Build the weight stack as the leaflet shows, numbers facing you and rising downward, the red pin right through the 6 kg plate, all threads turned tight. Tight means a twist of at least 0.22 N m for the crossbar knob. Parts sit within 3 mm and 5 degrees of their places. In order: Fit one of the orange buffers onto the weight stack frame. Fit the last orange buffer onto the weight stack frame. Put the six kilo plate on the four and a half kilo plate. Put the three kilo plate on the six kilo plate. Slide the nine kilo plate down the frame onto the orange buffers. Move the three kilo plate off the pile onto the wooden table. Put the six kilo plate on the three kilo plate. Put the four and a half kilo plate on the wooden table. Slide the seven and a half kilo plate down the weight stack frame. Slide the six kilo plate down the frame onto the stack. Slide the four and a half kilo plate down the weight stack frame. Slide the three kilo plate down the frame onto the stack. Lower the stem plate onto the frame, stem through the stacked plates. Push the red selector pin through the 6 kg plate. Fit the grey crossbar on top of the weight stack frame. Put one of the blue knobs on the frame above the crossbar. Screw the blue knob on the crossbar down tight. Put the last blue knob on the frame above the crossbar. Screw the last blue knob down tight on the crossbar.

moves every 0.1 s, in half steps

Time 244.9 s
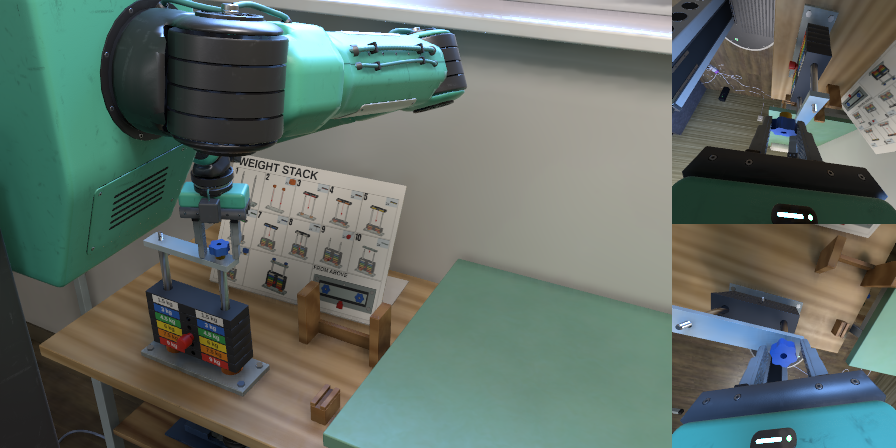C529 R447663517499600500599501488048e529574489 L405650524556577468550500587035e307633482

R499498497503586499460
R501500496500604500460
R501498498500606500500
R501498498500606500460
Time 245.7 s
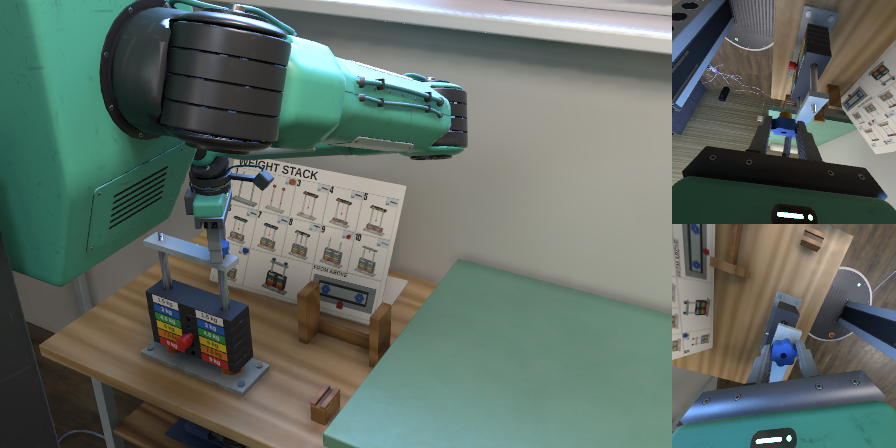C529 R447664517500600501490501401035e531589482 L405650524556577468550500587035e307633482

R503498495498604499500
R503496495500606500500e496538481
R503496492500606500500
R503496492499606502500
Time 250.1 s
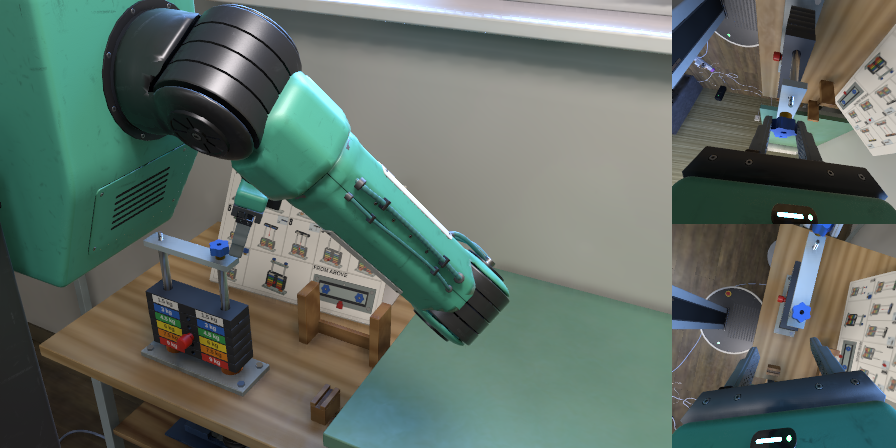C529 R459648504470594516511487599075e535627431 L418654531555577468550501587035e319638492

L512518503
L503518499
L499518497
L499516497
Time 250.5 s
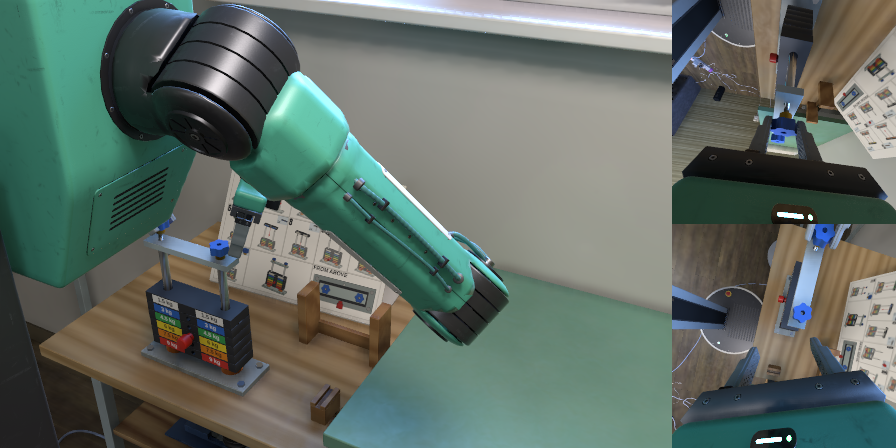C529 R459648504470594516511487599075e535627431 L420658531556576468550500587035e320639491

hold
hold
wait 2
L497508498
L495506497
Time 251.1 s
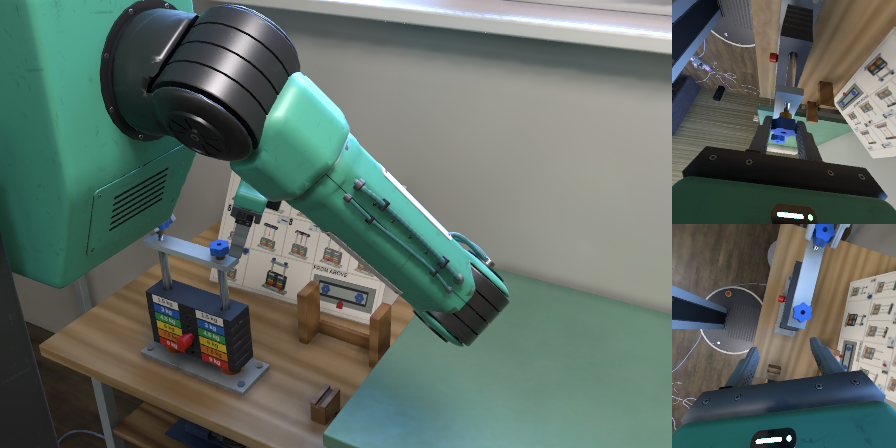C529 R459648504470594516511487599075e535627431 L420658531556576468550500587035e320639491

L496504495
L499504494
L502504494
L503504495
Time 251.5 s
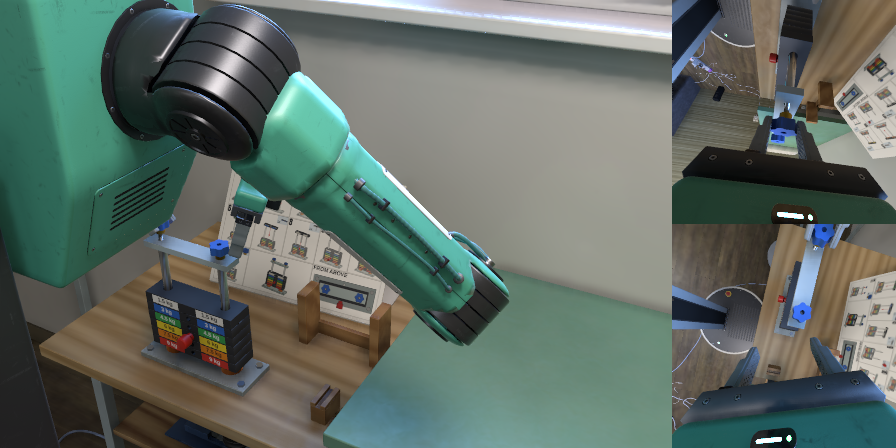C529 R459648504470594516511487599075e535627431 L420658531556577468550500587035e320639491

L504504498
L504504501
L501504503
L498504503
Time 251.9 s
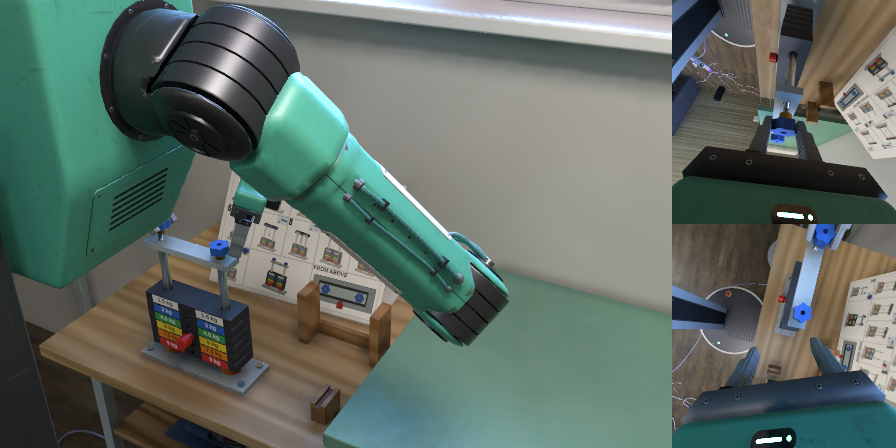C529 R459648504470594516511487599075e535627431 L420658532556576468550500587035e321639492

L494504501
L493504500
L493504495
L495504494
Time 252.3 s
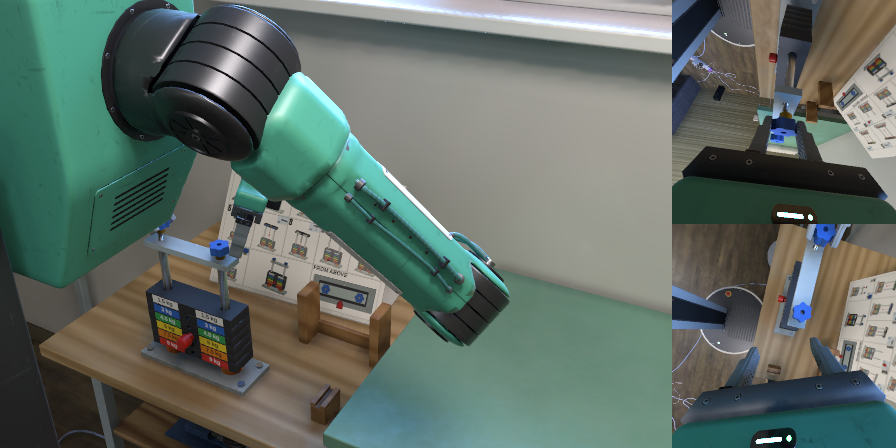C529 R459648504470594516511487599075e535627431 L420658532556576468550500587035e320639491

L497504493
L502498497
hold
hold
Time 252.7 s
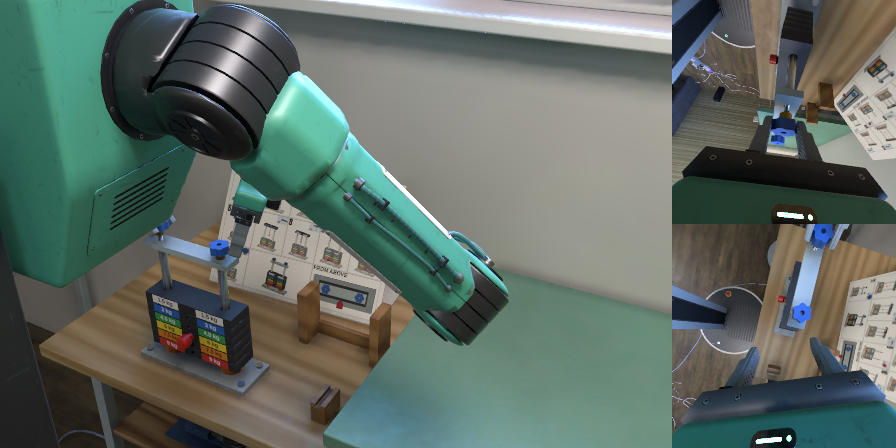C529 R459648504470594516511487599075e535627431 L420658531556577468550500587035e320639491

L501508498
L501516498500500500521
hold
L499502497
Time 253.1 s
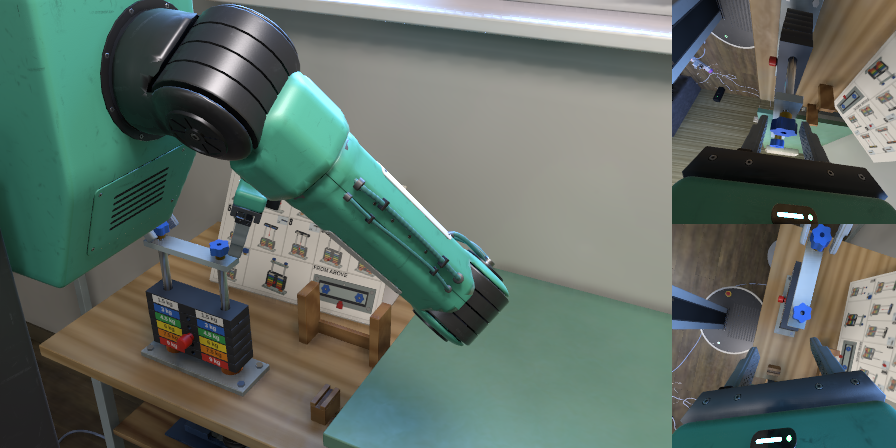C529 R459648504470594516511487599075e535627431 L420661532556577468550500587056e320639490

hold
L498500499502500501500
L498502499505496511500
L498502499510494521500
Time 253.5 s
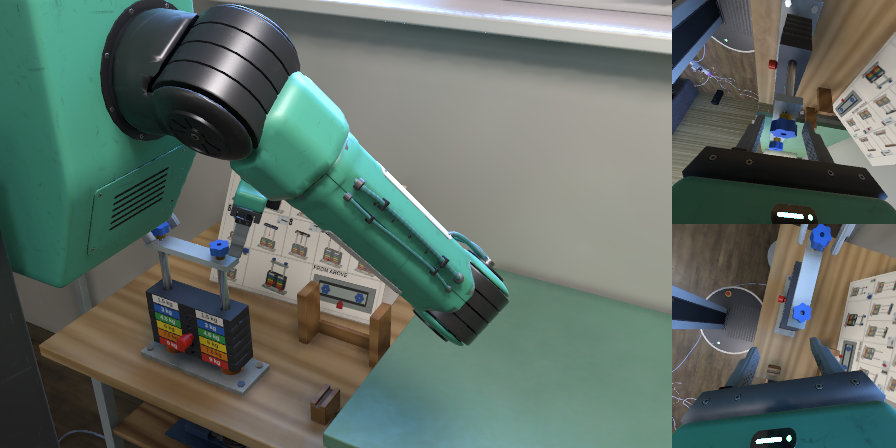C529 R459648504470594516511487599075e535627431 L420661532552580471548501588056e320639491

L500504500514492529500
L497504501513492531500
L497502501514492529500
L496504499514490529500
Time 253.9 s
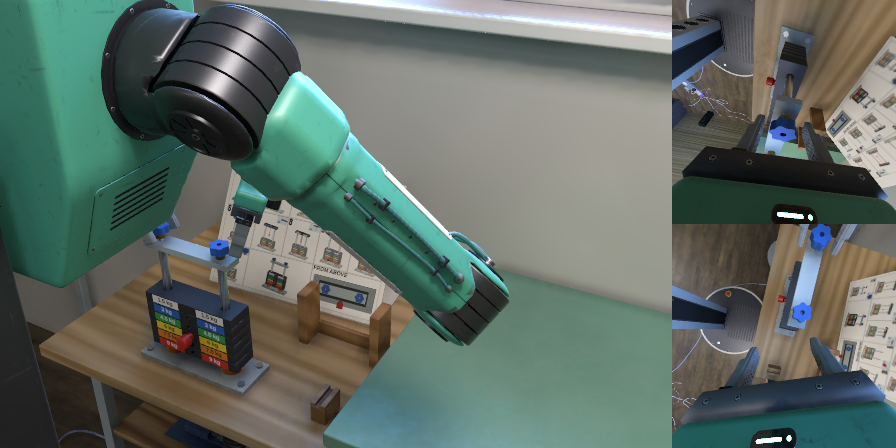C529 R459648504470594516511487599075e535627431 L419662532534592482542502591056e323639496

L496502499514490529500
L496502499514492529500
L497502501513492531500
L498500499514492529500
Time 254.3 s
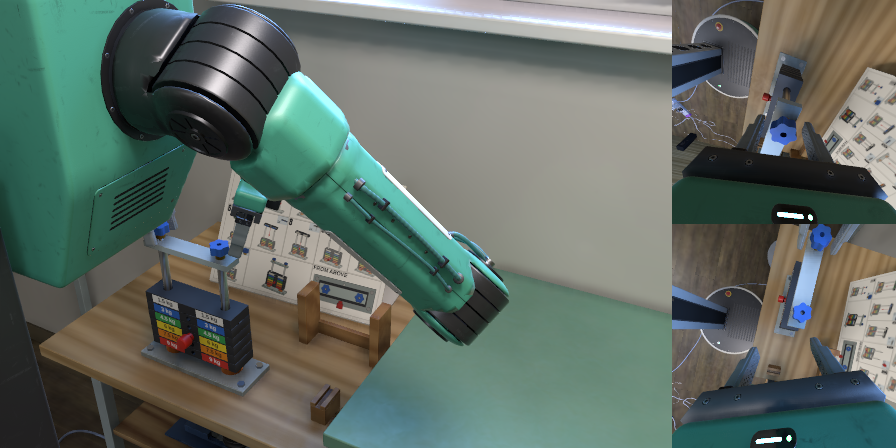C529 R459648504470594516511487599075e535627431 L419663533513599493536501593056e329640501

L498500499514492526500
L496500499511492522500
L497498498505496513500
hold
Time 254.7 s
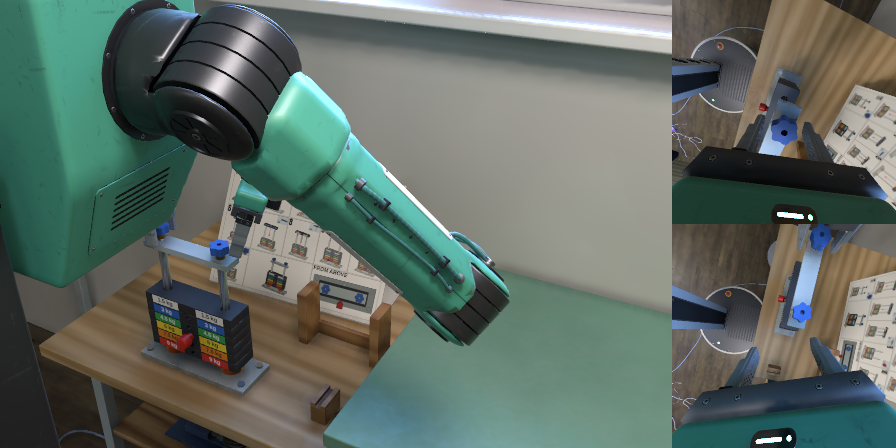C529 R459648504470594516511487599075e535627431 L418663533500600500532500595056e335641505

L498498499
L498500499500500500500
L498500499502500501492
L498500499
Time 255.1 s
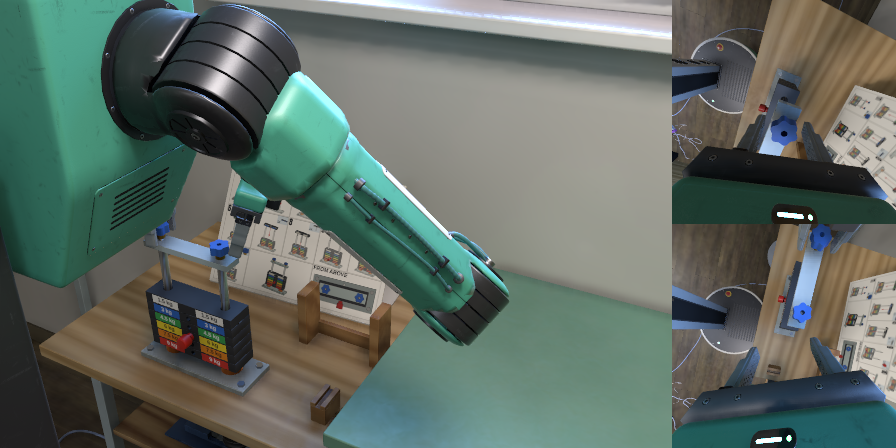C529 R459648504470594516511487599075e535627431 L418663533500600500532500595048e335641505

L497500498500508500460
L498500499500546500460e475468551
L498498499500588500490e452426608
L497498501500608500490e458420607
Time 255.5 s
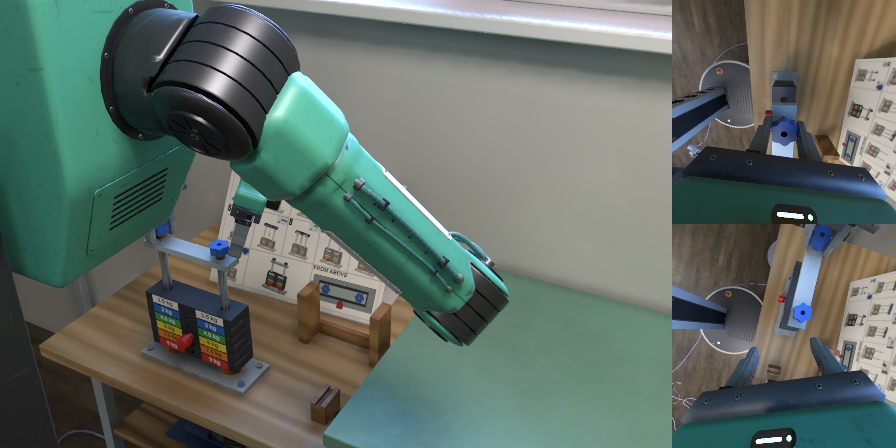C529 R459648504470594516511487599075e535627431 L418663533500600500569500573034e330633516

L497498501499612502490
L499498502500614500500
L499498502500612500500
L499498502499612502500e495454550
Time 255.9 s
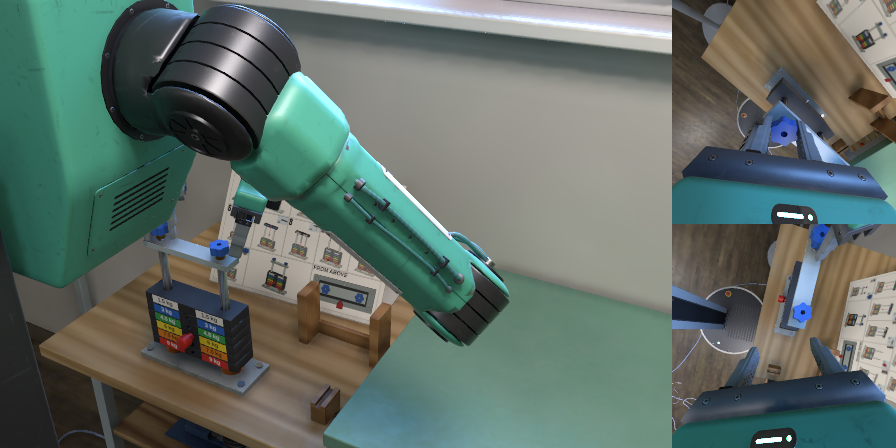C529 R459648504470594516511487599075e535627431 L418664532501600500600499498034e325622529

L499498502500612500500
L501498503500614500500
L502498501501614503500
L502498501502614501500
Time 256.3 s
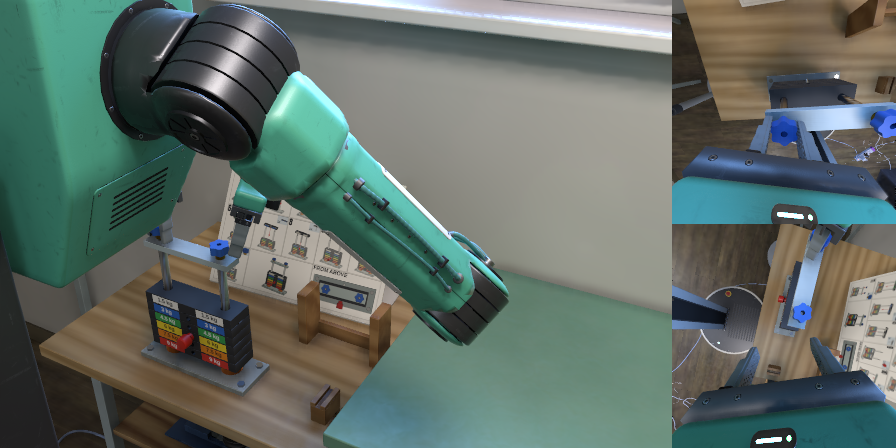C529 R459648504470594516511487599075e535627431 L417664532501600500565499424034e324613537

L502498501500612500500
L502498501502612501500
L502498501502612501500
L503498499500612500500
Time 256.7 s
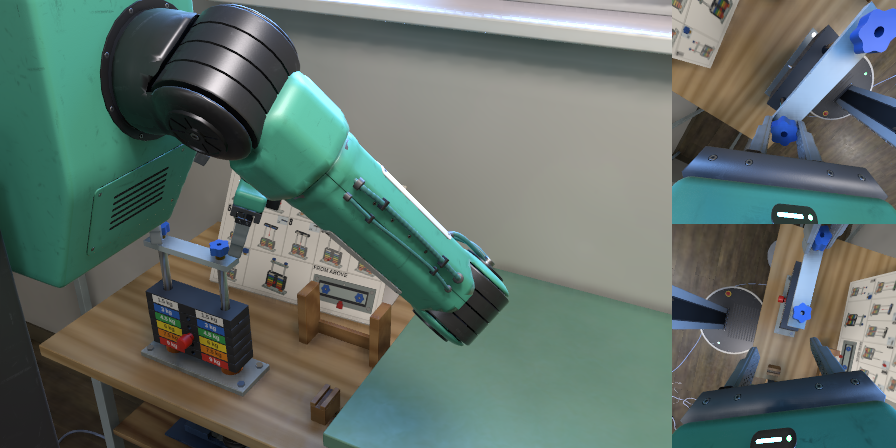C529 R459648504470594516511487599075e535627431 L417664533501600499488499401034e325606543

L503498499500612500500
L503498499502614501500
L503498499500614500500
L501498498500614500500
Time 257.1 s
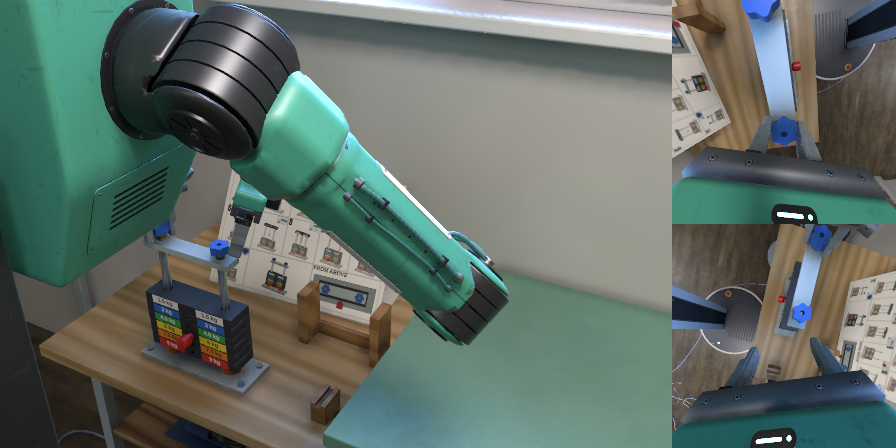C529 R459648504470594516511487599075e535627431 L417664533500600499418500442034e326600548

L501498498500612500500
L501498498500612500500
L501498498500614500500
L501498498500612500500
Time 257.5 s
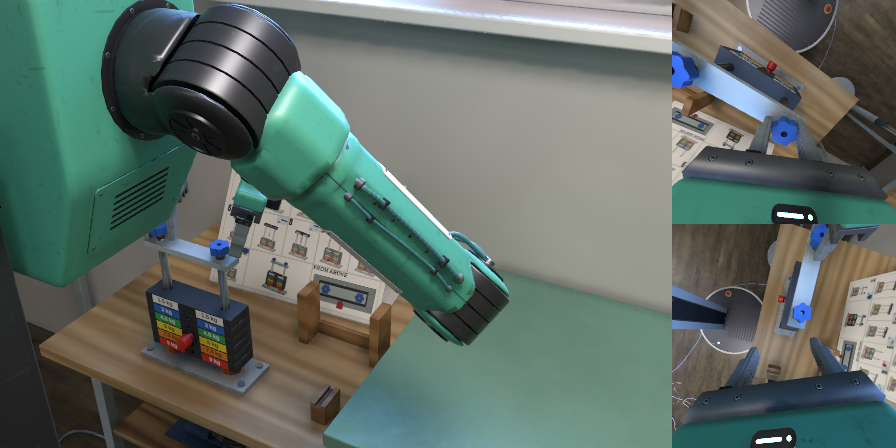C529 R459648504470594516511487599075e535627431 L417664533500600499402500522034e328594552

L499496497500612500500
L499496497500612500500
L499496497500604500500
L499496497502566501500
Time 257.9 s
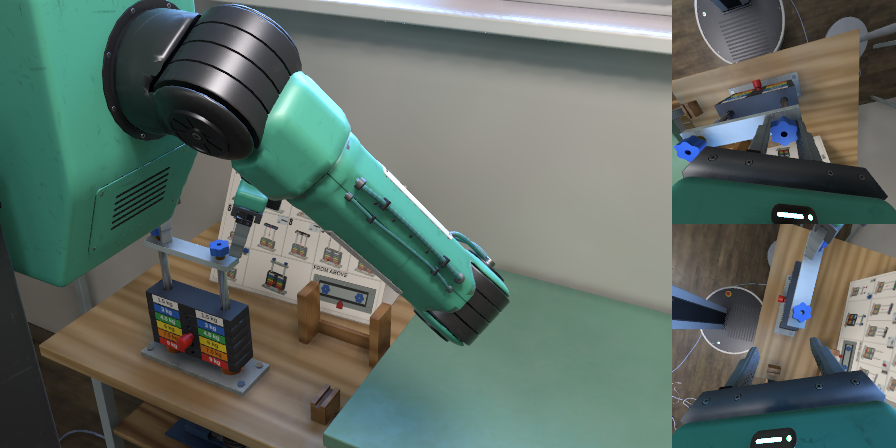C529 R459648504470594516511487599075e535627431 L418664533500600500445500584034e330589555

L498496499502524501500
hold
hold
L498496499500454500514
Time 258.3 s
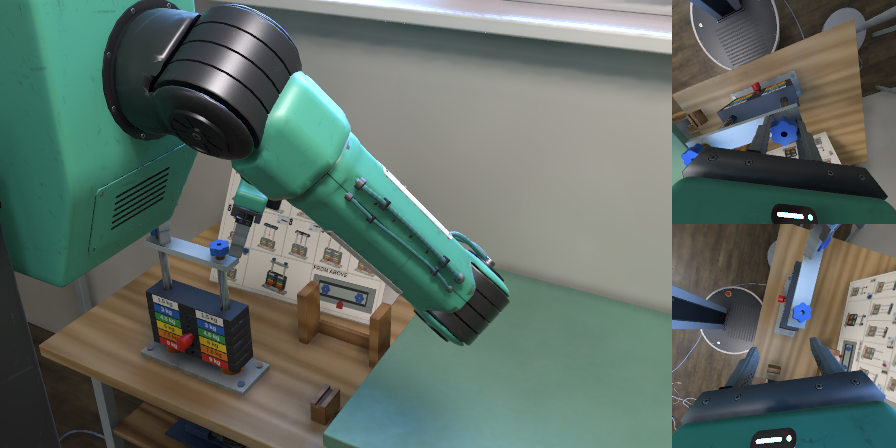C529 R459648504470594516511487599075e535627431 L418664533500600500449500586034e330588556

L498496499500406500500
L499498497502388501500
L499500497502388501500
L499500497500388500500
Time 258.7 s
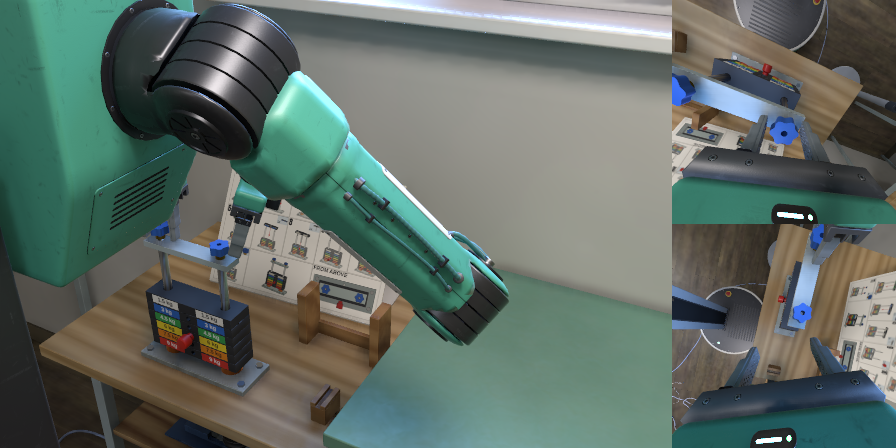C529 R459648504470594516511487599075e535627431 L417664533500600500404500529048e328594552

L499498497500388500500
L499498497502388501500
L499498497502388501500e496524485
L499500497501388498500
